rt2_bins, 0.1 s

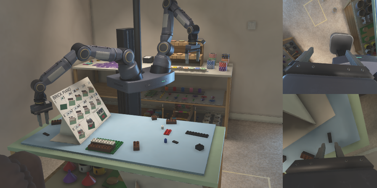R 65 -800 84, 0 0 -100, 13 -99 0, 31. L 271 263 317, 0 0 -100, 0 -100 0, 110. Base. Camera 1549 -1301 719, -73 61 -31, 65 76 -3

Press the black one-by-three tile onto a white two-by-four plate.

0 128 128 121 128 128 129 184 128 128 128 128 128 128 0 128 128 128
